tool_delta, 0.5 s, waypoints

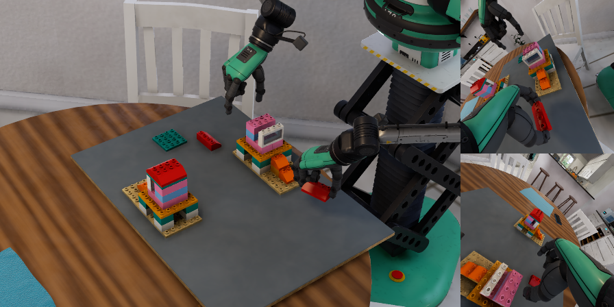R 40 984 1441, 0 100 -1, -80 -1 -60, 49, tips 15 3 124, 15 90 125, 6 44 73, -10 41 63, -22 40 58. L 205 1087 1266, 1 100 0, 80 -1 -60, 59, tips 15 -9 124, 24 -83 125, 7 -84 125, -9 -40 59, -21 -40 54. Base. Camera 1162, 1 62 79, 100 -1 0

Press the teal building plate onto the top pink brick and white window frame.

R386572542501499495501t500500500i501500500m500500501r500499503l500500501 L515461473501500469485t501489499i500507499m500504499r499498498l500499498 B500500500
